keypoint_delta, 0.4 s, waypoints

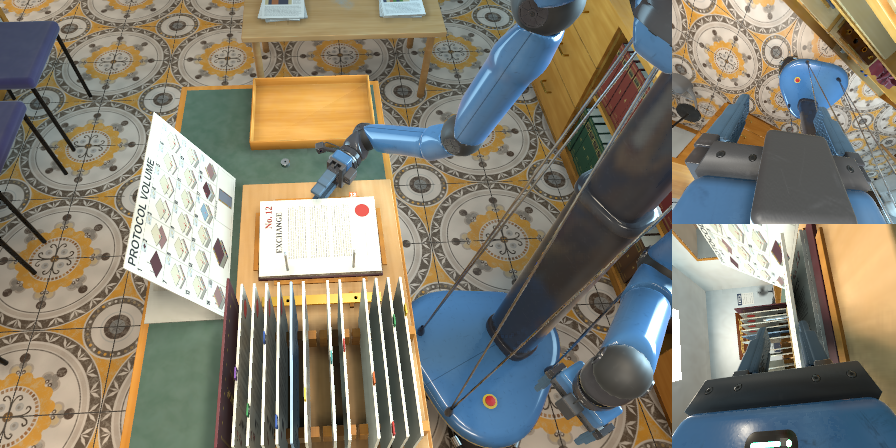R -41 1034 784, -57 13 -81, -1 99 16, 42. L 416 938 227, 0 100 0, -48 0 88, 94. Base. Camera 1105, 1 83 56, 100 -1 0

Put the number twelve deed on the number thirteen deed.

R499499524499504500500495499 L500500500 B500500500
